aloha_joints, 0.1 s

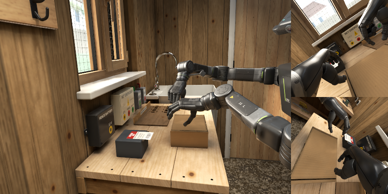R joints 100 26 -78 77 98 -67 -21, 595 -32 931, 4 -2 -100, 35 94 0, 12, tips 15 27 124, 15 66 125, 6 43 75, -10 40 66, -21 39 60. L joints 75 51 -64 121 25 -63 67, 583 144 928, 48 -19 -86, -86 10 -50, 54, tips 15 -13 124, 21 -81 125, 4 -82 125, -12 -82 122, -27 -84 109. Torso joints 186. Base. Camera 512 968 1209, 24 -95 -21, -97 -24 -5
[1.312, 0.884, -1.118, 2.111, 0.436, -1.103, 1.177, 0.56, 0.015, -0.013, 0.124, 0.021, -0.081, 0.125, 0.004, -0.082, 0.125, -0.012, -0.082, 0.122, -0.027, -0.084, 0.109, 1.741, 0.450, -1.358, 1.338, 1.705, -1.162, -0.365, 0.13, 0.015, 0.027, 0.124, 0.015, 0.066, 0.125, 0.006, 0.043, 0.075, -0.010, 0.040, 0.066, -0.021, 0.039, 0.060, 0.186, 0.000, 0.000, 0.000]

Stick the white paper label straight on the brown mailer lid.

[1.163, 1.000, -1.060, 2.011, 0.226, -0.763, 1.314, 0.56, 0.015, -0.013, 0.124, 0.021, -0.081, 0.125, 0.004, -0.082, 0.125, -0.012, -0.082, 0.122, -0.027, -0.083, 0.109, 1.752, 0.505, -1.367, 1.419, 1.679, -1.154, -0.235, 0.13, 0.015, 0.027, 0.124, 0.015, 0.066, 0.126, 0.006, 0.043, 0.075, -0.010, 0.040, 0.067, -0.021, 0.039, 0.060, 0.186, 0.000, 0.000, 0.000]
